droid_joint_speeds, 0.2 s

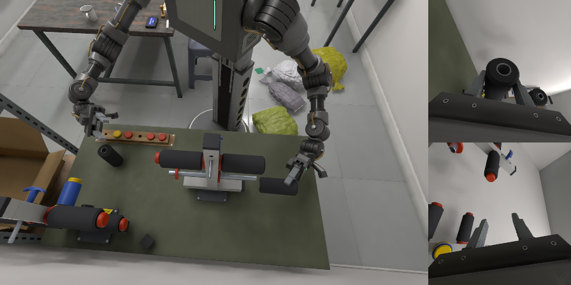R joints 48 15 -47 54 -41 59 74, 622 -9 293, 4 92 39, -73 -24 64, 52. L joints -39 24 37 97 -15 33 -69, 334 584 156, 100 -1 9, -9 -22 97, 56. Torso joints 836. Base. Camera 651 505 884, -35 -29 -89, -64 77 0

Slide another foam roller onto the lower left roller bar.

[0.00, 0.00, 0.00, 0.01, 0.00, 0.00, 0.00, 0.52, 0.05, -0.24, 0.13, 0.05, -0.16, 0.13, 0.21, 0.57, 0.000, 0.000, 0.000, 0.00]
